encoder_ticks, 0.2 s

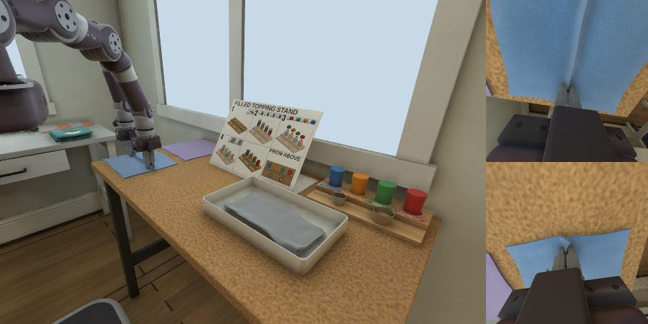R joints -38 83 7 58 0 32 128, 444 118 16, -1 0 -100, -100 -1 1, 7. L joints 17 71 13 83 1 12 -107, 449 308 16, 1 0 -100, -100 0 -1, 5. Torso joints 842. Base. Camera 74 -778 393, 66 65 -37, 70 -71 2
1610,2991,2129,2704,2053,2418,3502,7,2242,2858,2202,2989,2056,2187,825,5,842,0,0,2048

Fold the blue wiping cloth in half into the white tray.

1611,2990,2129,2706,2056,2420,3499,6,2243,2855,2202,2992,2056,2188,823,4,842,0,0,2048
